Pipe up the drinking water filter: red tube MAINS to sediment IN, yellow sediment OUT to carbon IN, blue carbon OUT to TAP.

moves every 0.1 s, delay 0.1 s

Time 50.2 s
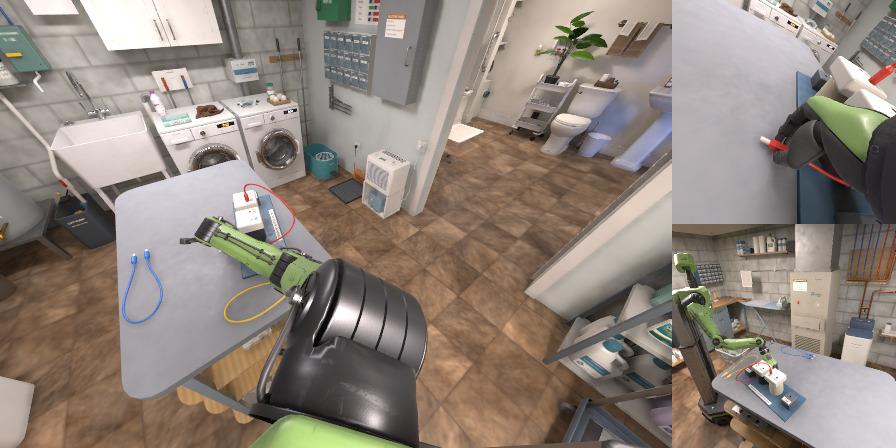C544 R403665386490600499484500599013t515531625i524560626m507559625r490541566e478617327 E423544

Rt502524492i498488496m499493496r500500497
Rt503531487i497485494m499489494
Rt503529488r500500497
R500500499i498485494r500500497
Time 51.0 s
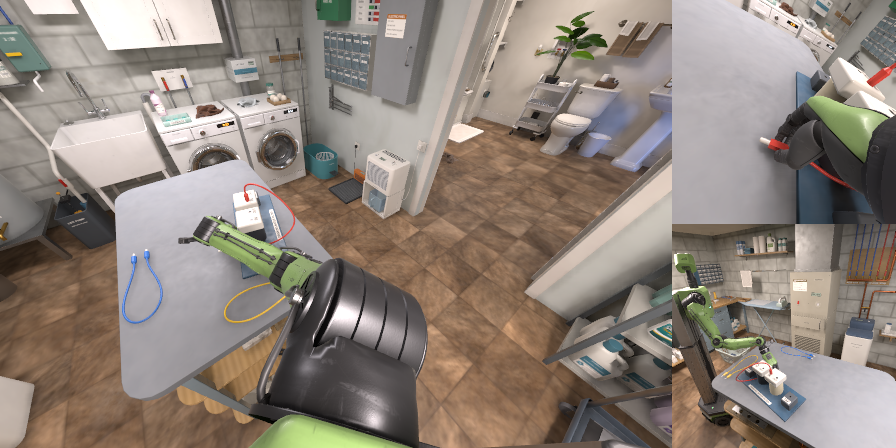C544 R403664386491600499485500599009t515534624i524559625m506559625r490541559e478617326 E423544

R498481499501500499500t503519493i497489496
R499482500r500501498
R499484500r500501499
R499489500500501500500
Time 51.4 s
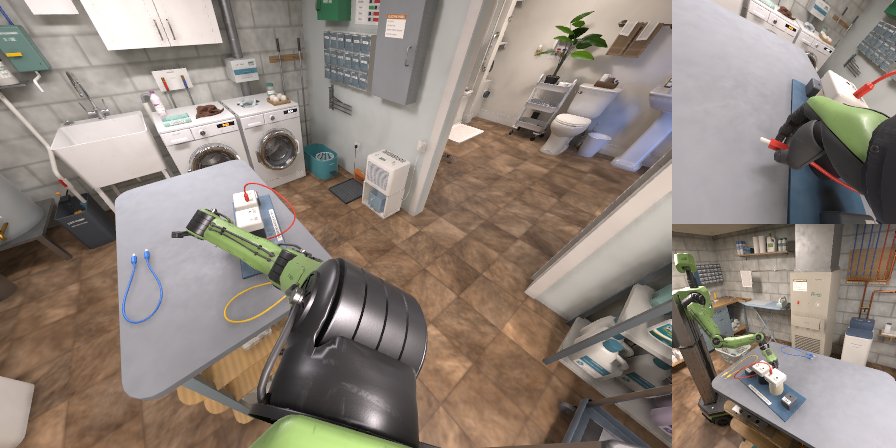C544 R403656386492600500485499599010t515534624i523559626m507559625r490542557e477616328 E423544

R499493500
R500497500
hold
hold
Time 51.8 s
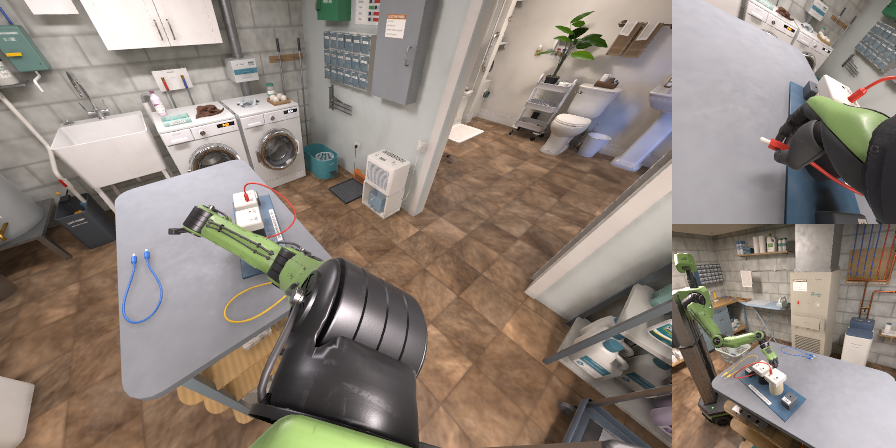C544 R402654386492600500486499599010t515534624i523559626m507559625r490542556e477615328 E423544

hold
hold
hold
hold
R499498492501495498500
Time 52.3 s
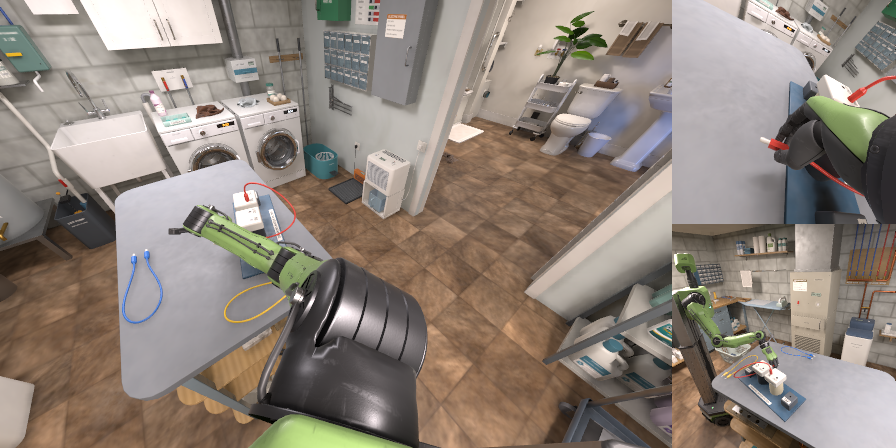C544 R402654386492600500486499599010t515534624i523559626m507559625r490542556e477615328 E423544

R498496483501490495500
R499494475503484492500
R502492472506479491500
R505491475509475492500
